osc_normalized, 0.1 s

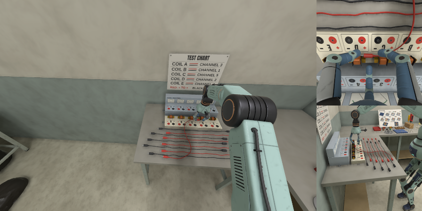R 628 -68 81, 4 0 -100, 50 87 2, 48, tips 0 -32 147, 28 16 147, -27 16 147. Base. Camera 56 215 691, 75 5 -66, 6 -100 0

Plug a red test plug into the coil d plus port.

[0.001, -0.004, -0.031, 0.000, 0.000, 0.000, 0.32, 0.000, 0.000, 0.000, 0.000, 0.000, 0.000, 0.000, 0.000, 0.000, 0.000, 0.000, 0.000]
